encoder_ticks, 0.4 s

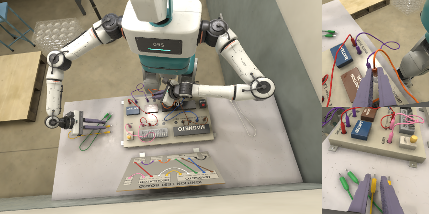R joints 76 55 -99 59 -41 85 65, 461 -307 47, -22 69 -68, 95 30 0, 22. L joints 83 42 -104 132 -96 38 -15, 264 -31 98, -13 -67 -73, -98 20 0, 10. Torso joints 334. Base. Camera 666 150 1017, -34 -14 -93, -16 98 -9
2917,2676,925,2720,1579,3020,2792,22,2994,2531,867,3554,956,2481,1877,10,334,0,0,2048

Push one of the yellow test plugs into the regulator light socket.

2917,2676,925,2720,1579,3020,2792,22,2968,2530,856,3537,939,2468,1875,0,334,0,0,2048
